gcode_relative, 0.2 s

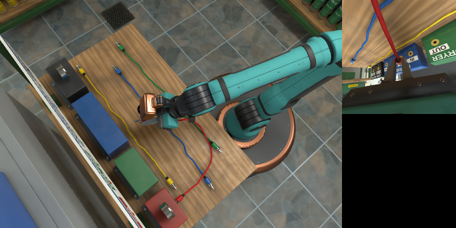R 492 -277 94, 52 -47 -72, 67 75 -1, 15. Camera 694 -75 990, -29 -16 -94, -67 74 8

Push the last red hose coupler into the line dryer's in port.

G91 G1 X9.7 Y37.4 Z-6.4 A0.1 B0.0 C7.9 S0.4
